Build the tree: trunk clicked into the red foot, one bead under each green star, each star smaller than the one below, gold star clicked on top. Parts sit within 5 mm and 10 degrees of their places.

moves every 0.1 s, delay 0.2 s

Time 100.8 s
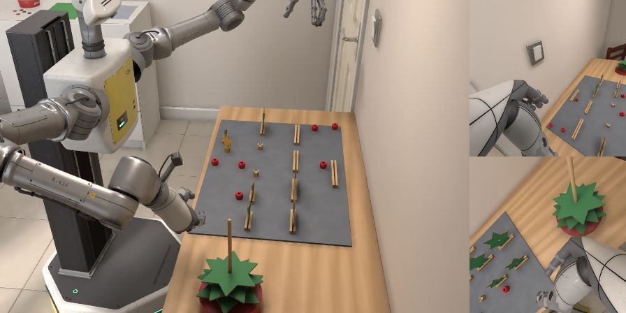C534 R479689487519549585550570449017t515527634i516574635m507547580r489544571e369632464 L554636664472590468426500567104t509510633i525388635m506387635r489387631e492651722

R520503560488480490500
R521504559489481489500
R523505558489481488500e551516491
R523507558489480488500e556514494
R523510557489480487500
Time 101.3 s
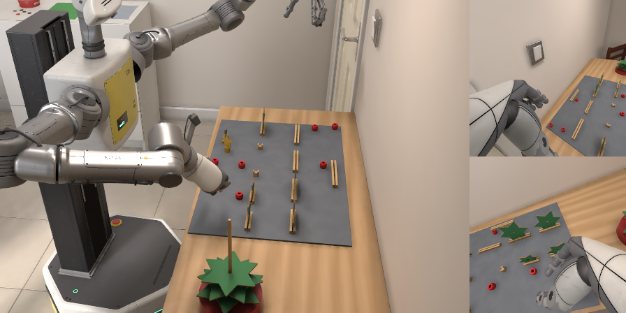C534 R489692520501566575579545460017t515527634i516574635m507547580r489544571e385638459 L555636664472591468426500567104t509510633i525388635m506387635r489387631e492651722

R524513556489481486500
R523515554489481485500
R522518551489481485500
R517520543491484486500
R512521534493487488500
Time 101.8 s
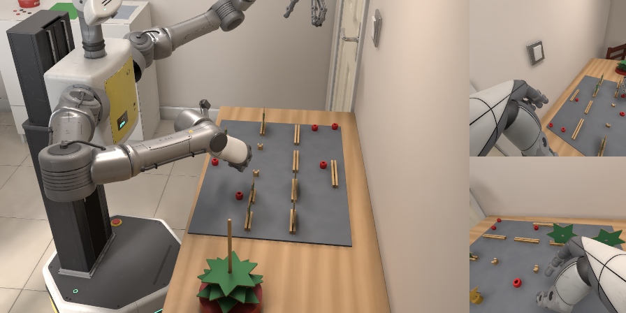C534 R500698547494579561597519484017t515527634i516574635m507547580r489544571e416646459 L555636664472590468426500567104t509510633i525388635m506387635r489387631e492651722

R506519524495492492500e528510510
R502517515497497495500
R500510507
R499504501500500500500
hold
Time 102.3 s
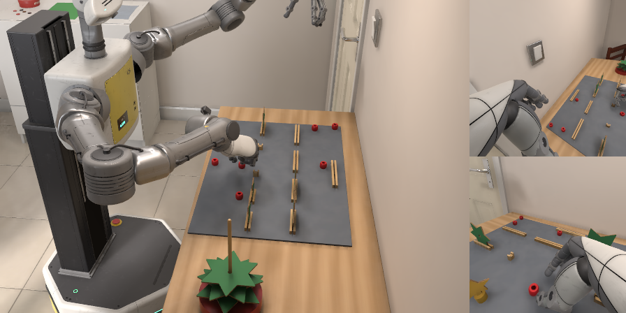C534 R506710564498587550600500504017t515527634i516574635m507547580r489544571e435653465 L555636664472590468426501567104t509510633i525388635m506387635r489387631e492651722

hold
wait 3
R498500499
hold
hold
hold
